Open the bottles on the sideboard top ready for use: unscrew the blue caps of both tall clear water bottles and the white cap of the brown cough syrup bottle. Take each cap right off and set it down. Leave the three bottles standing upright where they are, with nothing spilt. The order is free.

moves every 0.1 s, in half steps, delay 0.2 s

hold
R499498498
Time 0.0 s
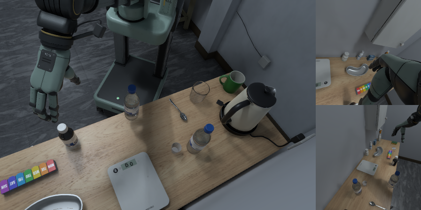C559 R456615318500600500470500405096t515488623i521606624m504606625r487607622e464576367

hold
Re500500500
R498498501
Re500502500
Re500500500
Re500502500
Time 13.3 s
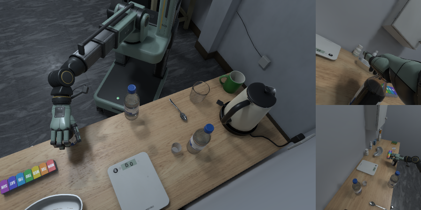C559 R440692319510589456514455412000t564596580i523581605m505584611r487578606e437664387

R504516512496418495500
R501506507499452496500
R501496504500484497500
R501486502500504497500
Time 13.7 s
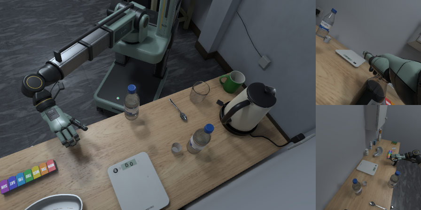C559 R442692321533588468559453434000t564596580i523581605m505584611r487578606e418664375

R500484500
R499488498499506498500
hold
hold
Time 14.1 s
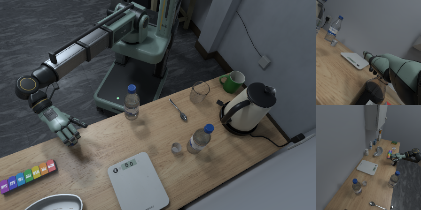C559 R443690322536588470562453437000t564596580i523581605m505584611r487578606e417662374

hold
R498498494500534500500
R497498490500566500500
R496498488500592500500
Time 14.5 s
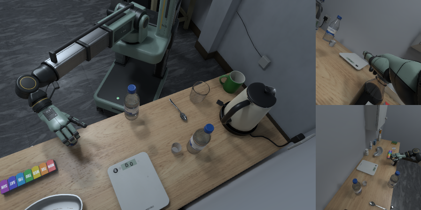C559 R442689322535588469561453436000t564596580i523581605m505584611r487578606e417662374

R492498486500600500500
R489498486498602501500
R486498488498602501500
R485498491497598503500
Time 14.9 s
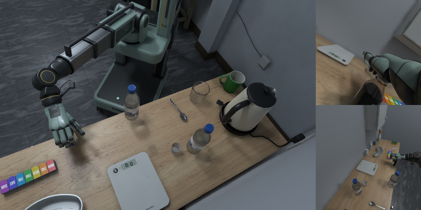C559 R441690319520589458528454415000t564596580i523581605m505584611r487578606e431662385

R487496493498596504500
R487494493498594504500
R485494494498596504500
R482496497497598505500
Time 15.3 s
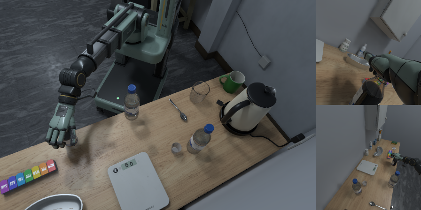C559 R438690318494589455476455414000t564596580i523581605m505584611r487578606e451662388

R480502498497600505500
R484510500497578505500
R489520499497546505500
R494524499499516506500
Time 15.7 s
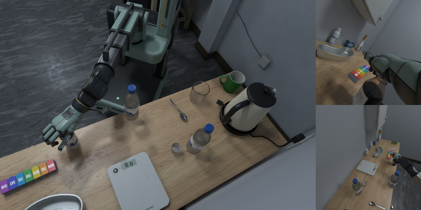C559 R434690317470589466434455440000t564596580i523581605m505584611r487578606e468662378

R496524498501498504500
R502524496501472502500
R508524494500440500500
R513524494497416500500
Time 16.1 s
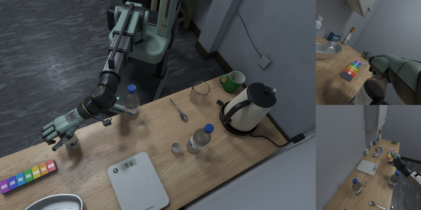C559 R433692318462588471425452454000t564596580i523581605m505584611r487578606e473664373

R515522496497408500500
R513522497494410499500
R512522498493414501500
R511522501493416501500
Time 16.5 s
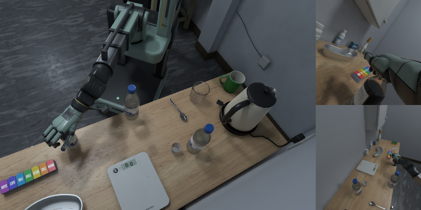C559 R436692317477589461450455426000t564596580i523581605m505584611r487578606e462664383

R512524503494410499500
R515524506495404497500
R515522509493398495500
R513522510492396496500
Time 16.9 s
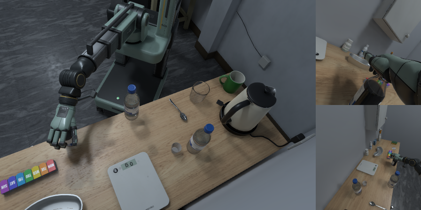C559 R439692318499589455492455411000t564596580i523581605m505584611r487578606e446664388

R512522511493394495500
R508522514493400495500
R504514512496428495500
R501504507499462496500
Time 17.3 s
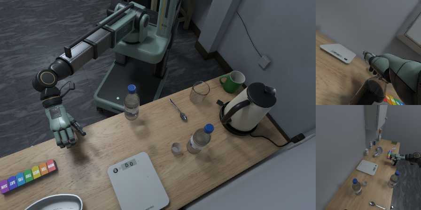C559 R442692320525589461543454422000t564596580i523581605m505584611r487578606e425664381

R501494504500486497500
R501482502500496497500
R501462502
R498446501502502499500
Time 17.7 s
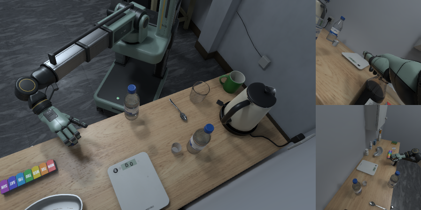C559 R443691322536588470564453439000t564596580i523581605m505584611r487578606e416663373

R492440499507518505500
R486444501513538513500
R481444505522550521500
R481442508527554524500
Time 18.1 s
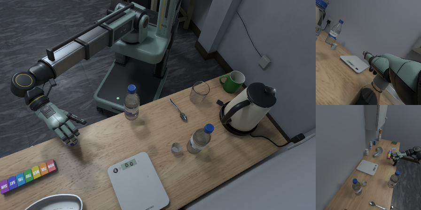C559 R442684322536589471563454437000t564596580i523581605m505584611r487578606e416656373

R481438505532554523500
R484436503533556522500
R489436499535556518500
R492438496535556515500
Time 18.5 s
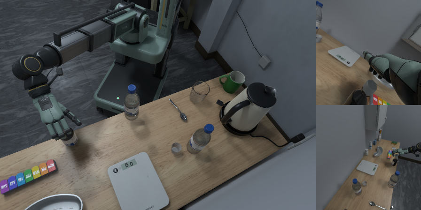C559 R438674323516596477545472415000t564596580i523581605m505584611r487578606e425641378

R493450495530550512500
R496464495522542508500
R497480497514528504500
hold
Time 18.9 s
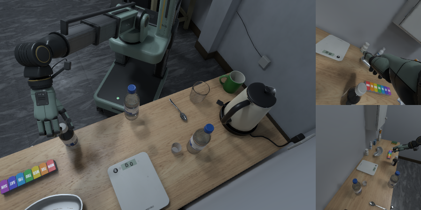C559 R436664324502600494517494402000t564596580i523581605m505584611r487578606e435625374

hold
hold
hold
Rt502497501i500501502
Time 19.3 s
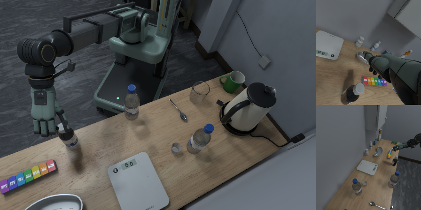C559 R436662324500600500505500400000t564596580i523581605m505584611r487578606e439622372

Rt510479514i500506511m500503503r500496498
Rt506447533i500517518m501508508r501482494
Rt480419542i501526514m501514511r502468479
Rt445412530m501518510r503469467
Rt450440514i501506502m501513506r502480471
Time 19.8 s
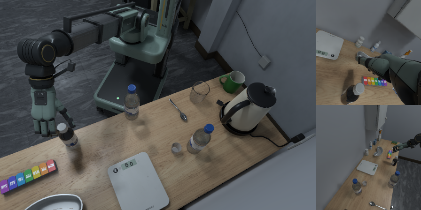C559 R436662324500600500505500400000t573577593i523589617m505588615r487573604e439622372

Rt465469500i500499501m501507503
Rt487488497r500499494
Rt493495498r500499495
R500500500500504500500t496505500i500498500m500495500
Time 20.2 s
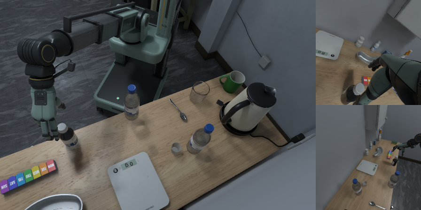C559 R436662324500600500505500400096t520491624i524606624m506606625r490541571e439622372

R499502498500514500500t498510501i500496500m500492500
R499506498500522500500t499513501i500494500m500489500
R500508500500530500500t500512500i500493499m500489500
R500512500500534500500t500511500m500489500
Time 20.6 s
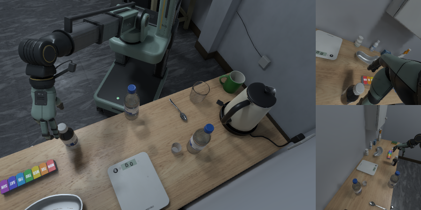C559 R436662324500600500500500400088t515496624i523597627m506600625r490540566e439622372

R500516500500540500500t500511500i501495499m500489500
R497520500500544500500i501493500m500489500
R499522498500546500500t500506500i500491500m500494500
R500524500498544501500t500504500i500489500m500495500
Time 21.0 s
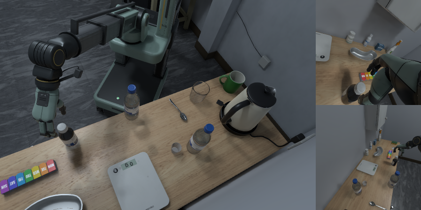C559 R436664324501600500480500402064t515510624i524591625m506586625r490540566e444624373

R500524500498544501500t500503500i500496500m500496500
R500524500498538501500i500496500
R499524498500532500500t500506499i500497499m500496499r500500499
R497524500501522502500t499500500i500499500m500499500r501500500
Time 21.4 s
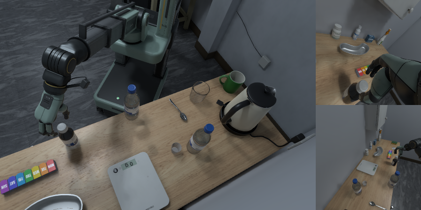C559 R436668324500600500457500410051t515514624i524580626m506580625r490540566e450627372

R500520500501516502500t500503500i500498500m500498500
R500516500t500498500i500500501m500501500
R500512500500504500500t500499500i500499500m500501500
R497508500
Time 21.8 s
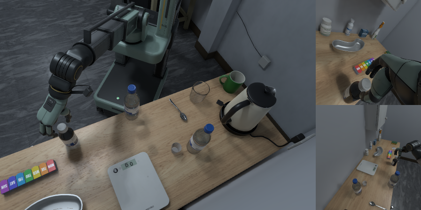C559 R436673323500600500443500418046t515517624i524578625m506577625r491540566e454631371

Rr499500500
hold
R500500500
hold
hold
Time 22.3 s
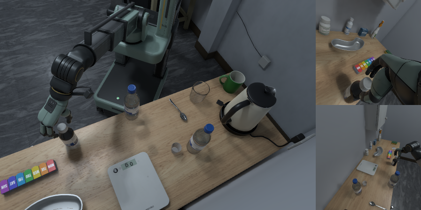C559 R436674323500600500442500419047t515516624i524578625m506578625r490540566e454633371

Rt500503500i500496500m500497500
Rt500505500i500495500m500495500
Ri500495500
Rt500504500i500495500m500495500
Rt500503500i500495500m500495500
Rt500503500i500495500m500495500
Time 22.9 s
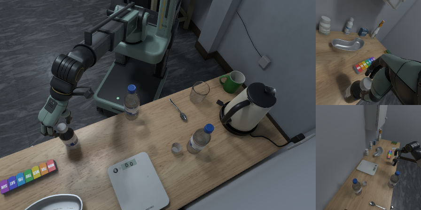C559 R436674323500600500442500419039t515520624i524573625m506574625r490540566e454633371

Rt500504500i500495500m500495500
Rt500504500i500495500m500495500
Rt500504500i500495500m500495500
Rt500502500i500498500m500499500
